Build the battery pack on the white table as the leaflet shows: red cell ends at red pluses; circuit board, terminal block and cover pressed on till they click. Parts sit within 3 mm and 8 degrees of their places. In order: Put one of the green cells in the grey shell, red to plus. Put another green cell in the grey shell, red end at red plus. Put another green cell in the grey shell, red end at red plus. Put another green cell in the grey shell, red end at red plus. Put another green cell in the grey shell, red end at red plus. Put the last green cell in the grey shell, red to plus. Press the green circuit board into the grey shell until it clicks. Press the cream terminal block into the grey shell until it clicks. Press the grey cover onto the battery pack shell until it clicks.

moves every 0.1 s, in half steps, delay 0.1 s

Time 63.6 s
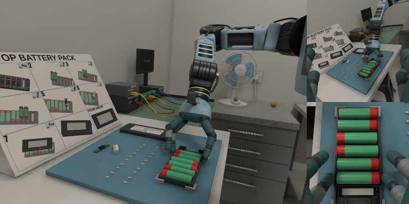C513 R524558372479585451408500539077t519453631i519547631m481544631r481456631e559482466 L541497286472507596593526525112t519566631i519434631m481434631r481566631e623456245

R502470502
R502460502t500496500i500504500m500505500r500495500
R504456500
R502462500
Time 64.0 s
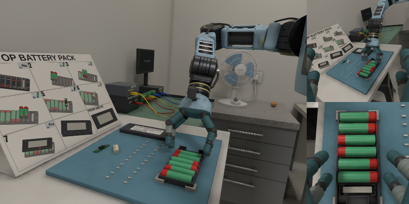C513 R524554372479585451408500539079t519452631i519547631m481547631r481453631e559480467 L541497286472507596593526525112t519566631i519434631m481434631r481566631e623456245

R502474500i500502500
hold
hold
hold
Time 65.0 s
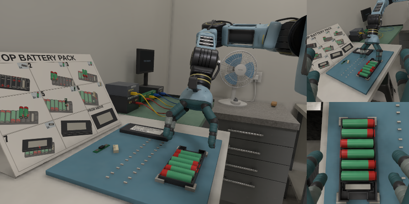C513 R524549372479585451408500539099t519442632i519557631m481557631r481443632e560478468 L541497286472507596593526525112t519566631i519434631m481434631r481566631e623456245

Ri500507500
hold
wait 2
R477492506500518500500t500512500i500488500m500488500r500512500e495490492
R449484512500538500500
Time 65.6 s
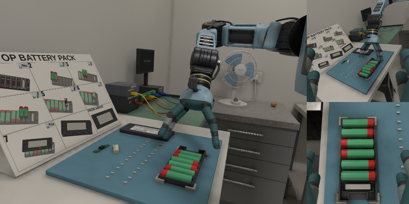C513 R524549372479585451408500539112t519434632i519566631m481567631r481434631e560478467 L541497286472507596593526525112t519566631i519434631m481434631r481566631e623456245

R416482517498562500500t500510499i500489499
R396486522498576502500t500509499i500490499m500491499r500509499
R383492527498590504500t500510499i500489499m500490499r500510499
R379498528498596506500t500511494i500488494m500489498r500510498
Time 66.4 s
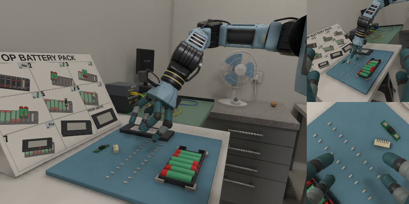C513 R492548379449584480465501594056t519465620i519537621m481540625r481461625e552479456 L541497286472507596593526525112t519566631i519434631m481434631r481566631e623456245

R389526531501600508500t500507494i500492493m500490490r500509490
R397530530502592506500t500502497i500498497m500493494r500507494
R414532525502576506500t500502499i500498498m500498498r500502498
R434530521502560506500i500500499
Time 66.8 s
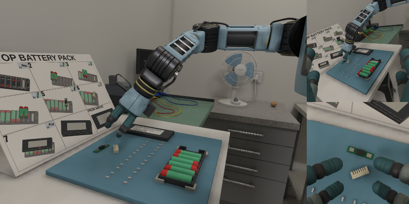C513 R473552385445582511520500598033t519476609i519525610m481525610r481474610e545484440 L541497286472507596593526525112t519566631i519434631m481434631r481566631e623456245

R461522513502538504500t500503499i500497498m500498499r500502499
Rt500501500i500498499m500498499r500502499
Rt500502499i500497498m500496498r500503498
R502500504500502502500t500499501i500499501m500499500r500501500
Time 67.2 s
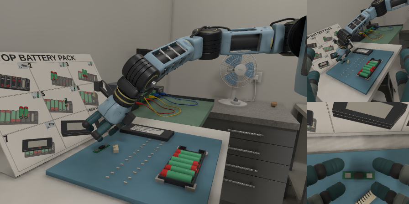C513 R464556388448582526545500589030t519478609i519524609m481524609r481476609e544489427 L541497286472507596593526525112t519566631i519434631m481434631r481566631e623456245

hold
Ri500500501
R500506504t500505500i500495500m500495500r500505500
R493516507t500502499i500497499m500497499r500503499
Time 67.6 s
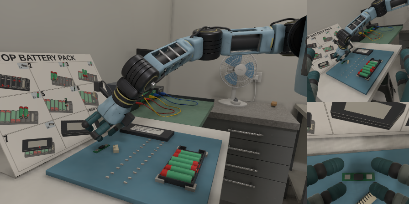C513 R464556388448581527546500589030t519477609i519523609m481522609r481477609e544490427 L541496286472507596593526525112t519566631i519434631m481434631r481566631e623456245

R489526509500500502500t500505500i500495500m500496500r500504500
R489530511t500502499i500498499m500498499r500502499
R493528507t500503499i500496498m500496498r500504498
R498522506t500501500i500498500m500499500r500501500
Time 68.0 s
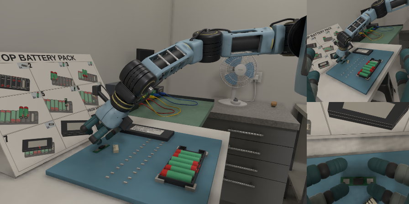C513 R462559389448581527546500589021t519481609i519518609m481519609r481481609e544492425 L541497286472507596593526525112t519566631i519434631m481434631r481566631e623456245

R500514502t500502499i500496499m500497499r500503499
R502508502t500500501i500501501m500501501r500500501
hold
Rr500499501
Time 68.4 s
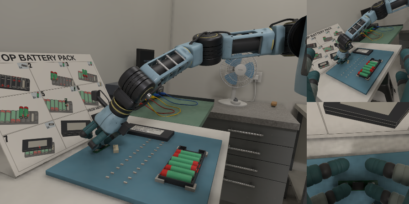C513 R462563389447581527546500589016t519483608i519516608m481516608r481484608e544494424 L541497286472507596593526525112t519566631i519434631m481434631r481566631e623456245

hold
Rt500505500i500495501m500496501r500504501
hold
Rt500505500i500495500m500496501r500504501
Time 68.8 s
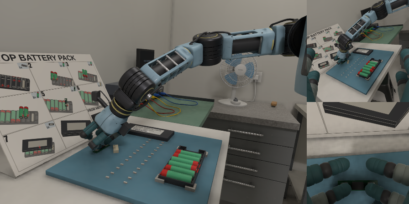C513 R462563389447581527546500589015t519485609i519516609m481516609r481484609e544494425 L541497286472507596593526525112t519566631i519434631m481434631r481566631e623456245

Rt500505500i500495500m500495501r500505500
Rt500505500i500495500m500495500r500505500
Rt500505500i500495500m500495500r500505500
Rt500505500i500495500m500500499r500500499
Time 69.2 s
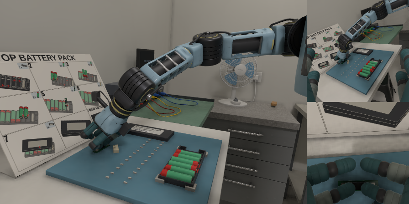C513 R462563389447581527546500589003t519491609i519510609m481511610r481489610e544494424 L541497286472507596593526525112t519566631i519434631m481434631r481566631e623456245

Rt500501500i500499500m500499499r500501499
R502498502t500501498i500498498m500496497r500504497
R502490502t500503497i500495496m500493496r500507496
R502474502
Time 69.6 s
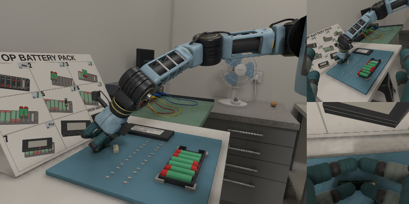C513 R462563389447581527546500589000t519493609i519507609m481511609r481489609e544494425 L541497286472507596593526525112t519566631i519434631m481434631r481566631e623456245

R502456502r500507496
R502452502t500502499
R502466502m500493496
R502482502
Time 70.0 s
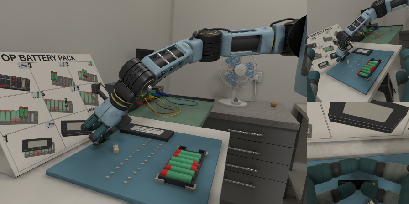C513 R462557389447581527546501589000t519494608i519506608m481511610r481489610e544491426 L541497286472507596593526525112t519566631i519434631m481434631r481566631e623456245

hold
hold
hold
R526492496500480500500
R553484490500460500500
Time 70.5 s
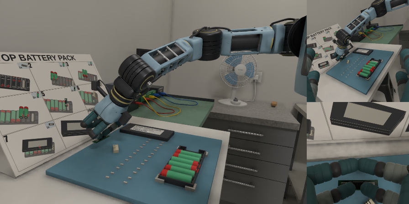C513 R462556389447581527546500589000t519494608i519506608m481511610r481489610e544490426 L541497286472507596593526525112t519566631i519434631m481434631r481566631e623456245

R586478485500436500500
R606478483500420500500
R620482478500408500500e538462620 Le498500498
R629488474500400498500e545468612
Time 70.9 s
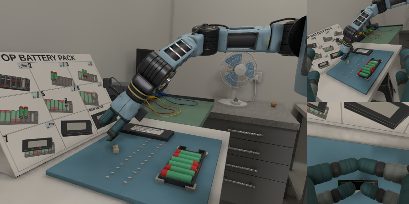C513 R472553387441580511519500598000t519494608i519506608m481511610r481489610e546485441 L541497286473507596593526525112t519566631i519434631m481434631r481566631e623456245

R635492471500398498500e550470602
R639498473500396498500e553476591 Le500504498
R641502473500396498500
R640508475498396498500
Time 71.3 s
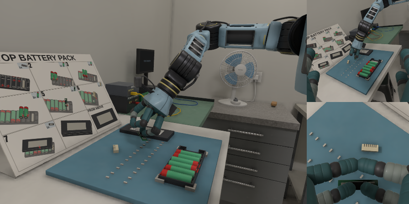C513 R492551382444580479464499593000t519494608i519506608m481511610r481489610e553480458 L541496286473507596593526525112t519566631i519434631m481434631r481566631e623456245

R636514477498402498500
R626520480498410498500e528476530
R606524485498428498500
R583524489498444498500
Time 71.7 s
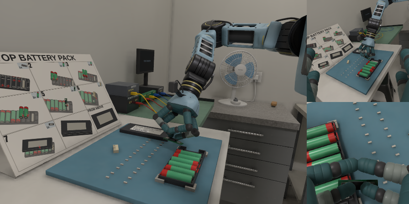C513 R514553377463581454421499561000t519494608i519506608m481511610r481489610e560477468 L542496286473507596593526525112t519566631i519434631m481434631r481566631e623456245

R553518494498466498500
hold
R512504499
hold
